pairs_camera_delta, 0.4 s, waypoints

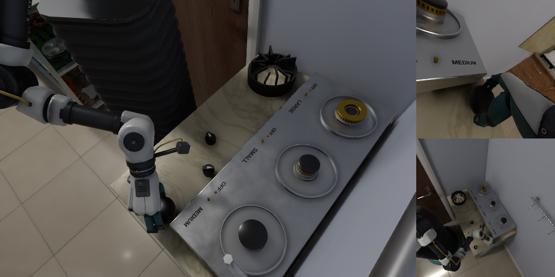R -125 189 658, 9 54 84, 1 84 -54, 70, tips 15 5 125, 23 90 125, 6 89 125, -10 41 58, -21 40 52. Base. Camera 683, -9 -53 -84

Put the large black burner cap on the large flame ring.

position x=+52 y=-71 z=-41 rotation rx=-0.7 ry=-3.9 rz=-5.9 grip=-15 thumb thumb_x=+0 thumb_y=+16 thumb_z=+0 index index_x=+0 index_y=-5 index_z=+0 middle middle_x=+0 middle_y=-8 middle_z=-1 ring ring_x=-1 ring_y=+1 ring_z=-1 little little_x=+0 little_y=+0 little_z=+0 | base forward=+0 left=+0 turn_left=+0.0
